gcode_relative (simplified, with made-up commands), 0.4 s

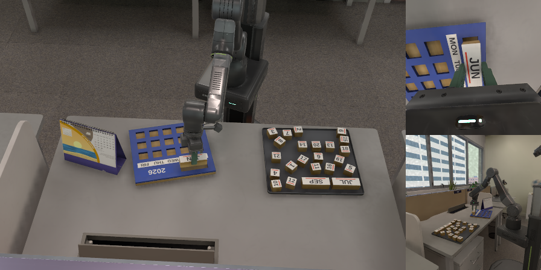R 596 58 75, 8 2 -100, 83 56 7, 32. Base. Camera 1607 509 1448, -61 -25 -75, -39 92 1

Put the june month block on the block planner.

G91 G1 X-0.5 Y1.3 Z-0.3 A0.0 B0.0 C0.0 S0.0
